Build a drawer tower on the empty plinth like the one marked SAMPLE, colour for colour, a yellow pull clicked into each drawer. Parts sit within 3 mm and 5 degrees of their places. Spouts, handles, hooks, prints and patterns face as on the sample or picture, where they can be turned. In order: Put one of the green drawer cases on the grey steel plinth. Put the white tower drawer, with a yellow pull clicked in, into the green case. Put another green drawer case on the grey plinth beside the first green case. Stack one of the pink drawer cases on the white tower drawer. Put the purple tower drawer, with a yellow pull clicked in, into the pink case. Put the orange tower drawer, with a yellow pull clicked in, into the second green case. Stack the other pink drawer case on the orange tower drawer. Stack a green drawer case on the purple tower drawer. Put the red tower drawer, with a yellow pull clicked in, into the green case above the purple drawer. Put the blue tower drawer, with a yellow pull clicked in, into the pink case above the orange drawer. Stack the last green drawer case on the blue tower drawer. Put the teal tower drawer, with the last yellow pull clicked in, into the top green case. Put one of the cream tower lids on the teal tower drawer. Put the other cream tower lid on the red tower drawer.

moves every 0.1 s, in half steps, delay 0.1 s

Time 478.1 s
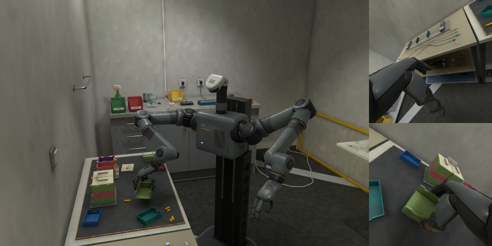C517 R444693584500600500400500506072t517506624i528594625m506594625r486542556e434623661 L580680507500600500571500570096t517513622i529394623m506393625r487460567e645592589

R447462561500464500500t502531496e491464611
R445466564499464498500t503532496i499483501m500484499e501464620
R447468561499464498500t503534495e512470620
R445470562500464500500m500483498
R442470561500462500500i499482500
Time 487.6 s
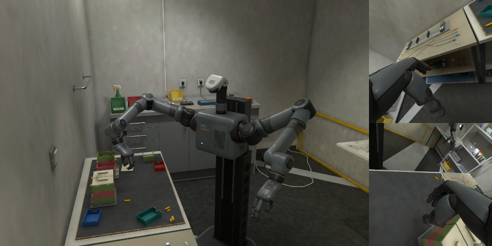C517 R418679617496600503579505439030t517521624i525568625m506568625r487540566e437606703 L580680507500600500571500570096t517513622i529394623m506393625r487460567e645592589

R570516421501472502500t501513497i500496498m500495498r500500498
R570516419501472502500t500502500i500501500m500501500r500500499
R571516419501470502500e494506412
R570516421500470500500r500500501e499508410
R571516419498470501500e507508407
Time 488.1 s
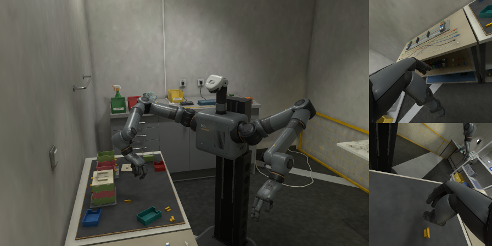C517 R437684595494600503593507463023t517527623i525566624m506566624r487540566e434607681 L580680507500600500571500570096t517513622i529394623m506393625r487460567e645592589

R571518419499472503500i500501500e512514405
R570518421499472503500e519518405
R570520421501472502500e527522404
R570520421499472503500e534526401
R570520421498472501500e543530406
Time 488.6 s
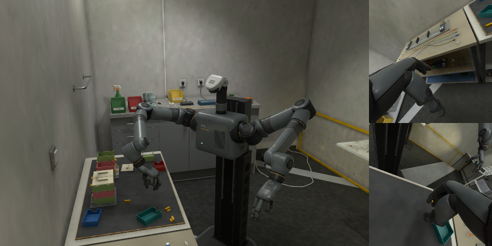C517 R456688573492600501599508489026t517525623i525568625m506568624r487540566e438611655 L580680507500600500571500570096t517513622i529394623m506393625r487460567e645592589

R570520421498470501500e553534409
R568520422499472503500e564536404
R564522428499474503500e572534414
R556520440499478503500
R544518448498480501500
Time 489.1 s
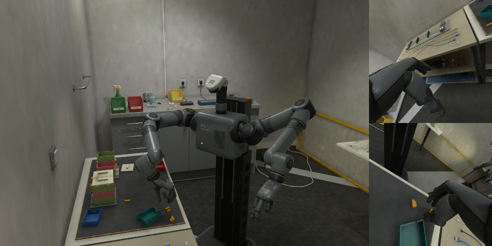C517 R474694552490600499598510515026t517525623i525568625m506568624r487540566e454620629 L580680507500600500571500570096t517513622i529394623m506393625r487460567e645592589

R532514462498486501500
R523512476498492501500
R512504487498496501500
hold
hold
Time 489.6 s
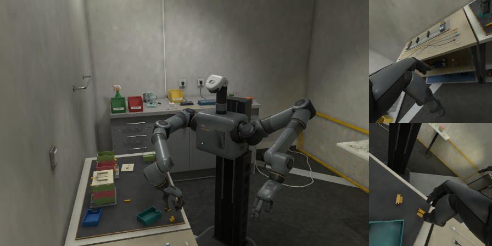C517 R482698543490599497596510526026t517525623i525568625m506568624r487540566e467627619 L580680507500600500571500570096t517513622i529394623m506393625r487460567e645592589

hold
hold
R500500500
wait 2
R499512498
R501526497
